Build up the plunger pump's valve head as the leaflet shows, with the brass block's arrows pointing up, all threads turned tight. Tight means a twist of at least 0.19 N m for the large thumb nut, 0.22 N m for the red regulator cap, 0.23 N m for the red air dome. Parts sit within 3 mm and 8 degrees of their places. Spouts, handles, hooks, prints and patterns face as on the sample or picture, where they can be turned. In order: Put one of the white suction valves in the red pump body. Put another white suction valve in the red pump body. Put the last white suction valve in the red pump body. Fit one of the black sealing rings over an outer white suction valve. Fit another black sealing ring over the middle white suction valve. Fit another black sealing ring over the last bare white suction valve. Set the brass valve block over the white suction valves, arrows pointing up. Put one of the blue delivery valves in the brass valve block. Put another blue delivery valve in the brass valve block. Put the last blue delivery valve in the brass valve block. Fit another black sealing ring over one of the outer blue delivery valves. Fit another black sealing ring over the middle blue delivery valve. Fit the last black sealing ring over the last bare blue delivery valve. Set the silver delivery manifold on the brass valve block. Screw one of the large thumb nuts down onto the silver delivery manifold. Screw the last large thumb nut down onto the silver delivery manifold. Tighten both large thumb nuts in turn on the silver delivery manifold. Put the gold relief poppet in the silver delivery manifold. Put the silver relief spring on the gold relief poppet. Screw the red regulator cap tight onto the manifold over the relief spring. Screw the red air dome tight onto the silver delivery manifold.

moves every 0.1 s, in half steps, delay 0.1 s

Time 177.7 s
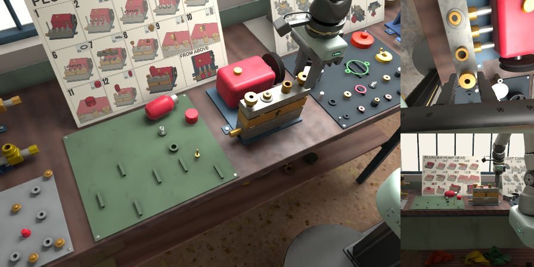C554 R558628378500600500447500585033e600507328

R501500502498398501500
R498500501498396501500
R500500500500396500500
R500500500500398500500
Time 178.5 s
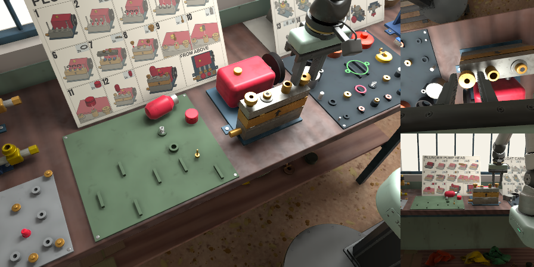C554 R558628378500600500416500445033e602507330

R500500500500398500500
R500500500500396500500
R500500500500396500500e511500510
R500500500500398500500
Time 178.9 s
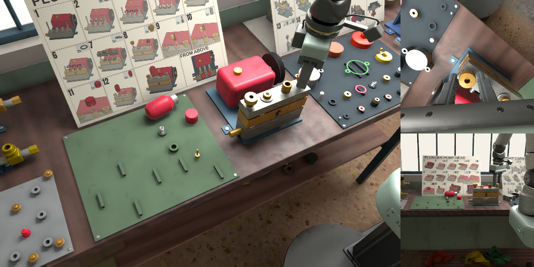C554 R558628378500600500481500402033e604507332

R502500499500398500500
R499500498500396500500
R500500500500396500500
R500500500500396500500
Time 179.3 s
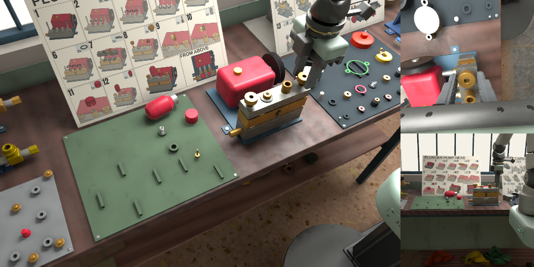C554 R558628378500600500557500418033e605507333

R500500500500398500500
R500500500500398500500
R500500500500396500500
R500500500500396500500
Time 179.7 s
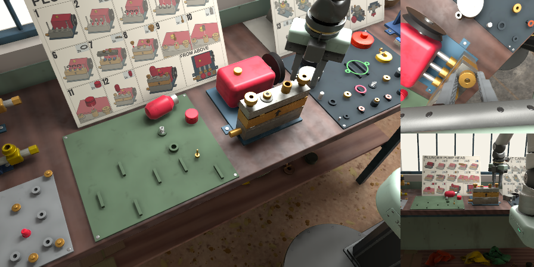C554 R558628378500600500599500483033e606507334

R500500500500396500500e512502512
R500500500500400500500
R501500502500418500500
R500500500500438500500
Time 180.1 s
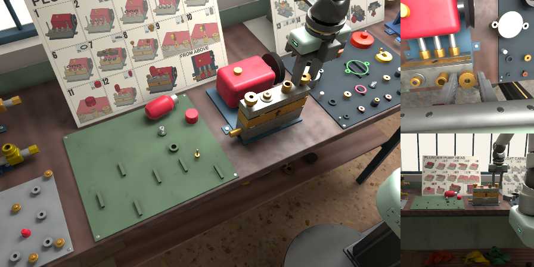C554 R558628378500600500584500554033e609507336

R500500500500466500500
hold
hold
R500500500500530500485
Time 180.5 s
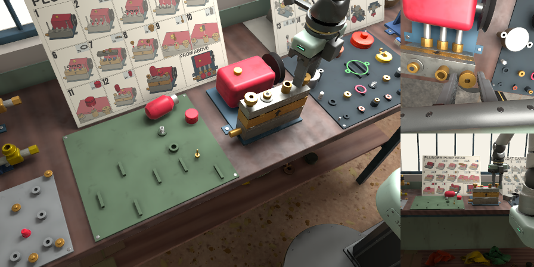C554 R558628378500600500575500566033e609507336

R500500500500560500500
R500500500500582500500
R500500500500596500500
R500500500500602500500
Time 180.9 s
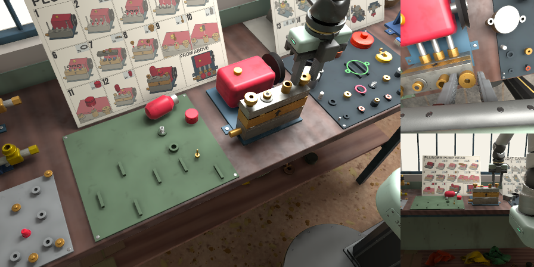C554 R558628378500600500599500512033e607507335

R500500500500604500500
R500500500500604500500
R500500500500602500500
R500500500500602500500
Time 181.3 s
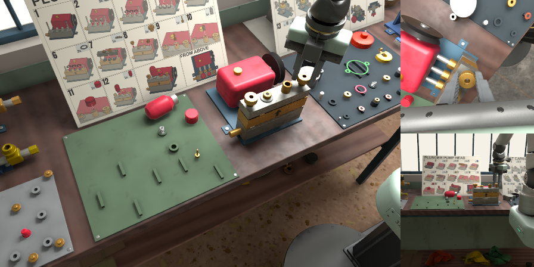C554 R558628378500600500578500437027e605507333

R500500500500604500500
R500500500500604500500
R500500500500602500500e499500498
R500500500500602500500
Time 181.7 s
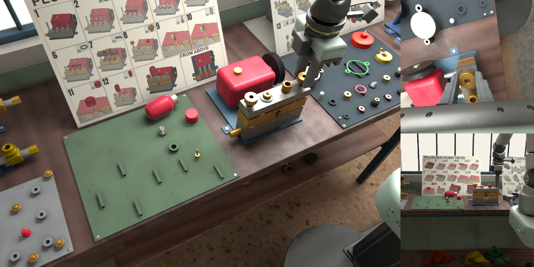C554 R558628378500600500519500402027e604507332

R500500500500604500500
R500500500500604500500
R500500500500604500500
R500500500500604500500
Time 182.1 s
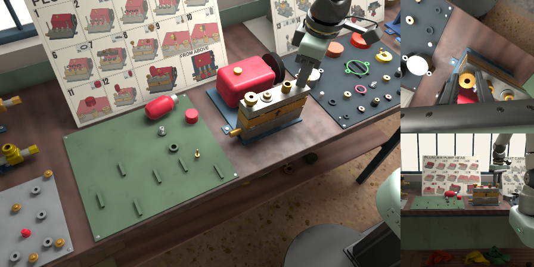C554 R558628378500600500443500418027e603507331

R500500500500602500500
R500500500500602500500
R500500500500604500500
R500500500500604500500
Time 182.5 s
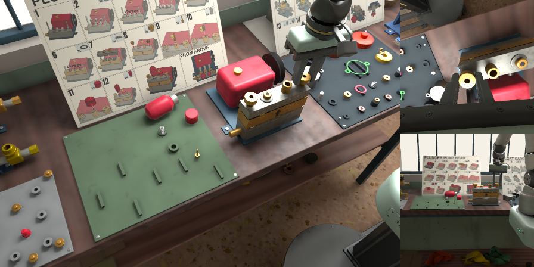C554 R558628378500600500400500493027e601507329

R500500500500604500500
R500500500500604500500e498500501
R500500500500602500500
R500500500500604500500
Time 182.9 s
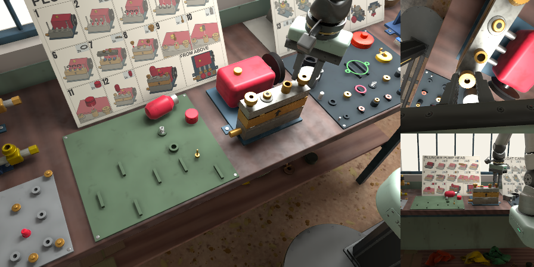C554 R558628378500600500425500566027e601507329

R500500500500604500500
R500500500500602500500
R500500500500604500500
R500500500500604500500
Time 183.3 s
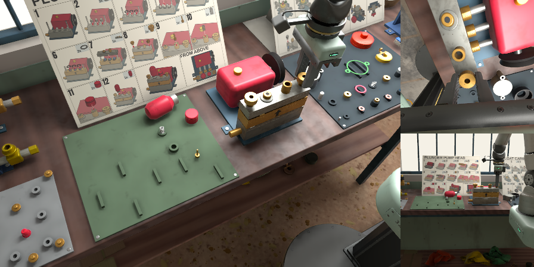C554 R558628378500600500496500600027e599507327

R500500500500600500500
R500500500500584500500
R500500500500562500500
R500500500500532500500
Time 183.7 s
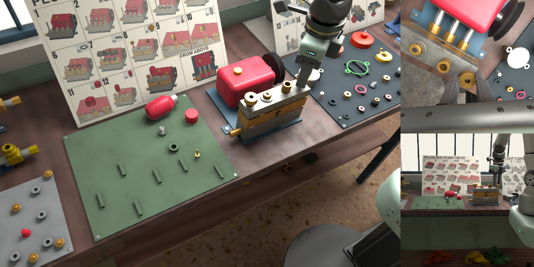C554 R558628378500600500556500583027e597507326

R500500500500510500500
hold
hold
R500500500500470500510
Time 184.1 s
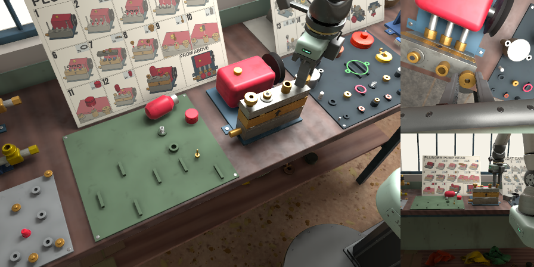C554 R558628378500600500560500580027e597507326

R500500500500438500507
R500500500500414500500e511500510
R499500498500400500500
R500500500500396500500
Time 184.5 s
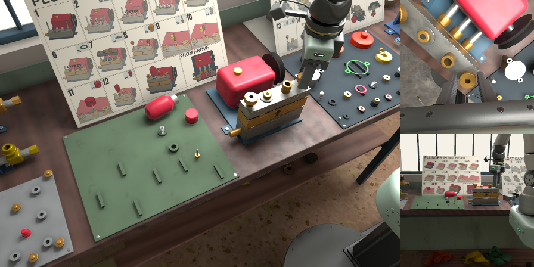C554 R558628378500600500503500600034e599507327

R500500500500394500500
R500500500498394501500
R500500500498394501500
R500500500500392500500
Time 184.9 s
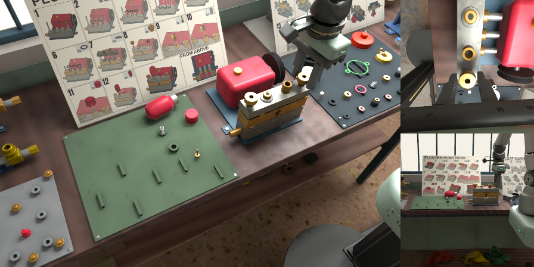C554 R558628378500600500429500570034e600507329

R500500500500392500500
R500500500500394500500
R500500500500394500500
R500500500500394500500
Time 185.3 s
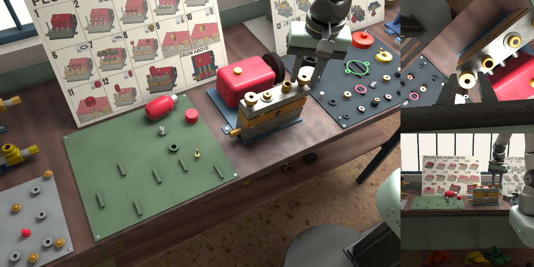C554 R558628378500600500400500495034e601507330

R500500500500394500500
R500500500500394500500e511500510
R500500500500394500500
R501500502500394500500
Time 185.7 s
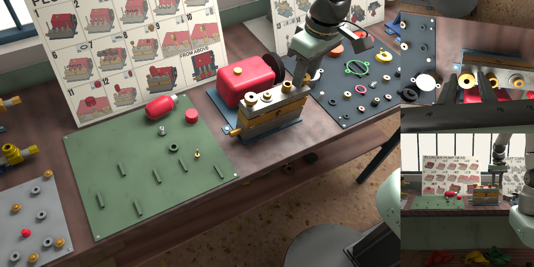C554 R558628378500600500435500424034e603507331

R498500501500392500500
R500500500500394500500
R500500500500394500500
R500500500500394500500
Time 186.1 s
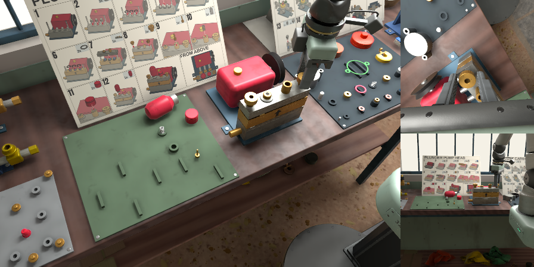C554 R558628378500600500502500400034e604507332

R500500500500394500500
R500500500500394500500
R500500500500394500500
R500500500500392500500
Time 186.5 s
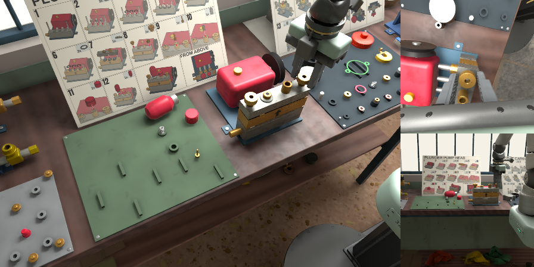C554 R558628378500600500575500433034e605507333

R500500500500392500500e513500509
R500500500500394500500
R500500500500398500500
R499500498500414500500
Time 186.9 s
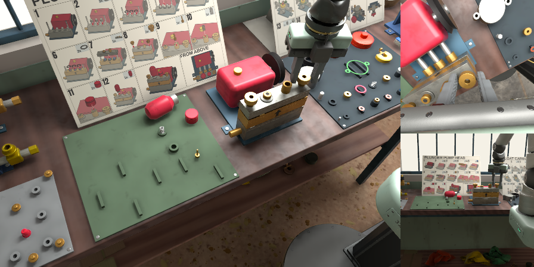C554 R558628378500600500598500519034e607507335

R500500500500436500500
R500500500500466500500
R500500500
hold
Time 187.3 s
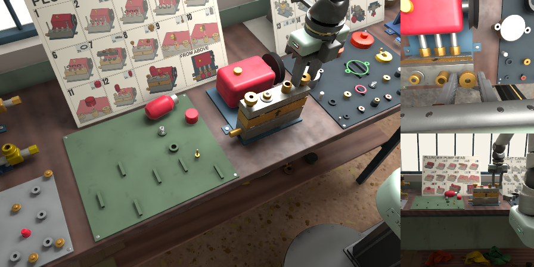C554 R558628378500600500588499548034e608507336

hold
R500500500500530500485
R500500500500562500500
R500500500501586502500
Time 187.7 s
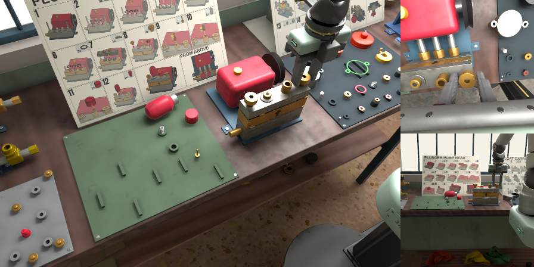C554 R558628378501600500595499532026e608507336

R500500500501600502500
R500500500500606500500
R500500500500608500500
R500500500501608502490
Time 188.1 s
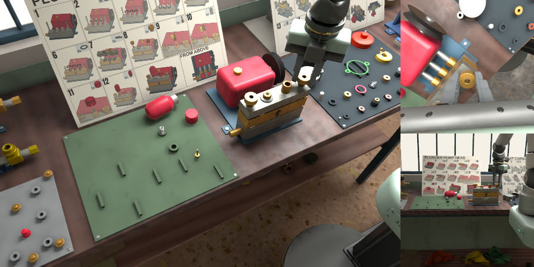C554 R558628378501600500586500448026e605507334

R500500500501608502500
R500500500500606500500e499500498
R500500500500606500500
R500500500500608500500
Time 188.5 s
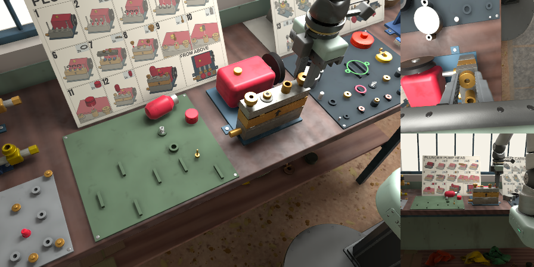C554 R558629378500600500520500402025e604507333

R500500500500608500500
R500500500500608500500
R500500500500608500500
R500500500500608500500
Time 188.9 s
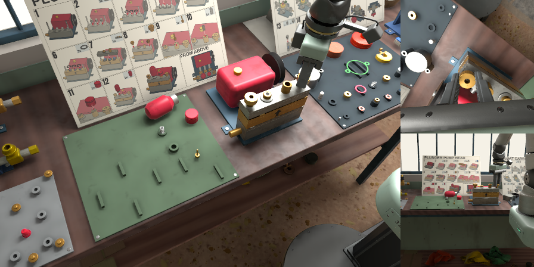C554 R558629378500600500449500414025e603507332

R500500500500606500500
R500500500500608500500
R500500500500608500500
R500500500500608500500
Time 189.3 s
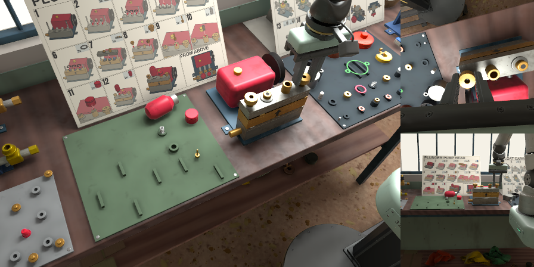C554 R558629378500600500401500489025e601507330

R500500500500608500500e497500499
R500500500500608500500
R500500500500606500500
R500500500500606500500
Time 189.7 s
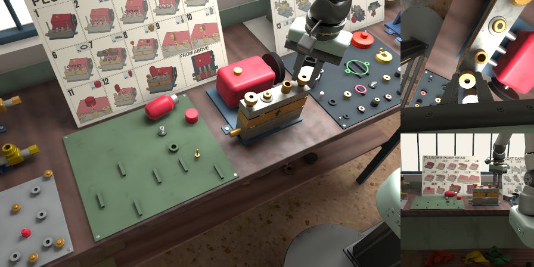C554 R558629378500600500425500566025e600507329

R500500500500606500500
R500500500500590500500
R500500500500570500500
R500500500500554500500
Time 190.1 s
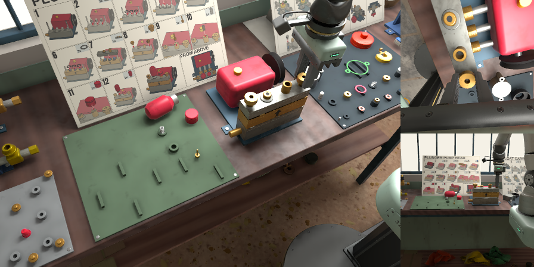C554 R558629378500600500484500599025e599507327

R500500500500540500500
R500500500500522500500
hold
hold
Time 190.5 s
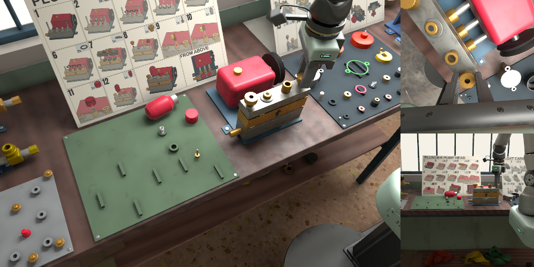C554 R558629378500600500503500600025e598507327

R500500500500518500500
R500500500500536500500
R500500500500538500500
R500500500500534500500
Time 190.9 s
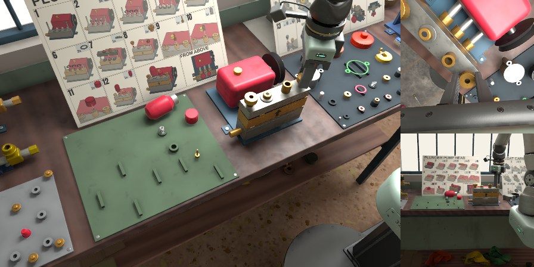C554 R558629378500600500521500598025e598507327

R500500500500520500500
hold
hold
R500500500500500500510
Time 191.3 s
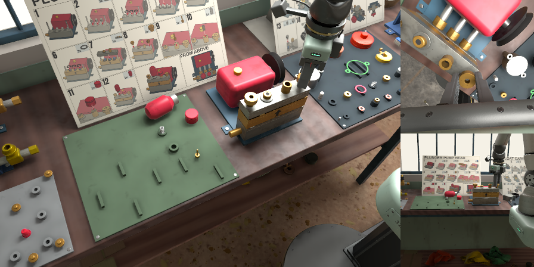C554 R558629378500600500533500595025e598507326

hold
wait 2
R500498500
R500488500
R499478498500496500500
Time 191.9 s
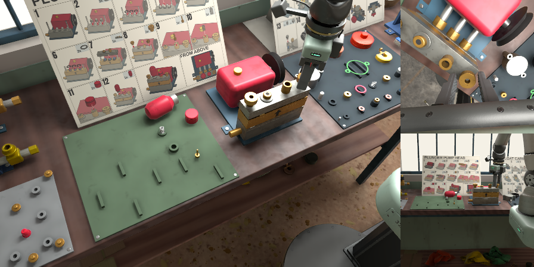C554 R558628378500600500533500594035e598507326

R494470496500478500500
R489466494500456500500
R481474491500430500500
R474484488498412501500
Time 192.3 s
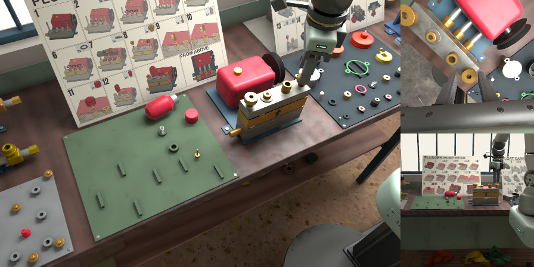C554 R556622377500600501508500600035e602506323

R472492487497406499500
R472498487500406500500
R474500486500406500500e498502510
R474500488500404500500
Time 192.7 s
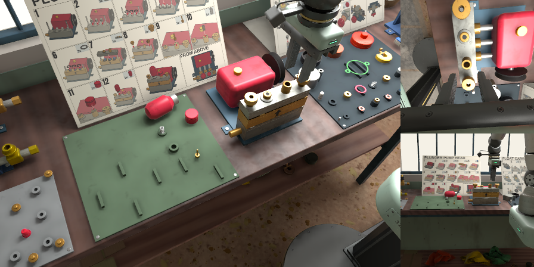C554 R550620374500600500440500580035e601506324

R478502490500404500500
R477504489498404501500
R477504489498404501500
R477506489500406500500
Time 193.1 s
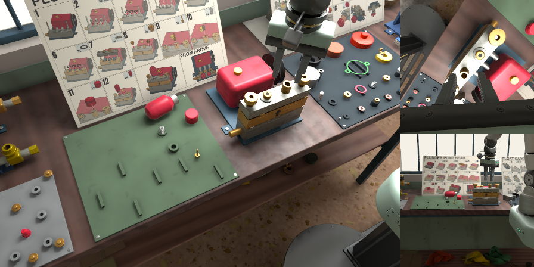C554 R545621372500600499402500518035e599507326

R477506489501406502500
R477506489500404500500
R477506489500404500500
R477506489500404500500
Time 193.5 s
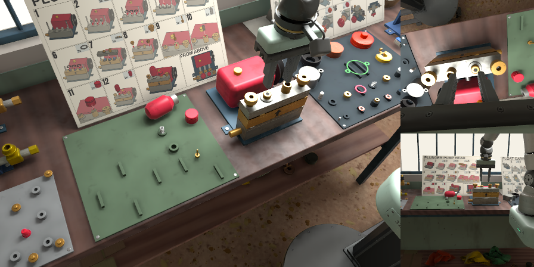C554 R540622369501600500415500447035e597508328

R477506489500404500500
R475508489500406500500
R474508488500408500500e491506519
R474508488500412500500
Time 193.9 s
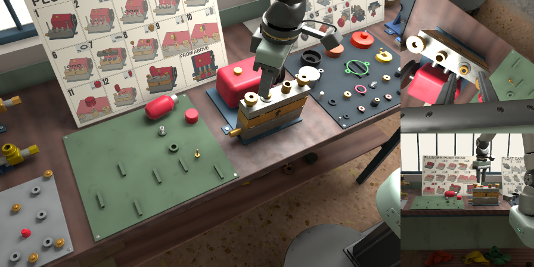C554 R534624367501600500472500404035e594509331

R478510490500428500500
R482510491500444500500
R489506494498460501500
R492506497500472500500
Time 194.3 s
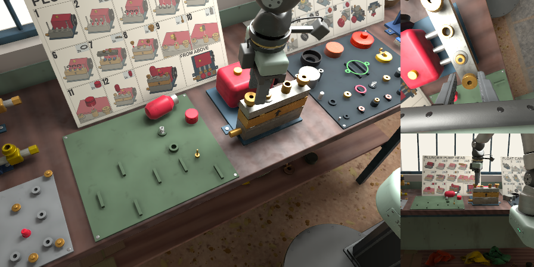C554 R530625364501600500523500403035e592510334

R492506497500478500500
R493506494500482500500
R495510498500488500500
R495512498500492500500
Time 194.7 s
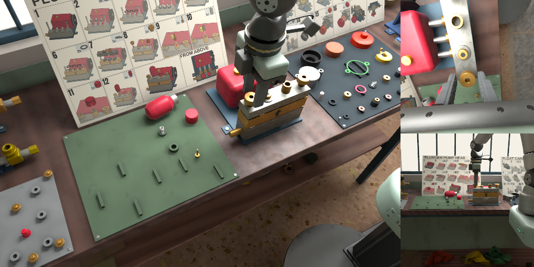C554 R528627364501600500539500408035e591511335

hold
R499502498
hold
R500500500
R500500500500500500483
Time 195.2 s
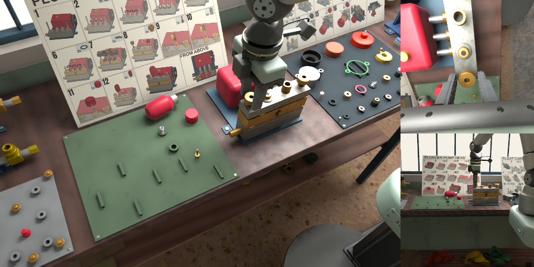C554 R527628363501600500541500409035e590511335

hold
R500500500
hold
R500500500500504500500
R500500500500528500500
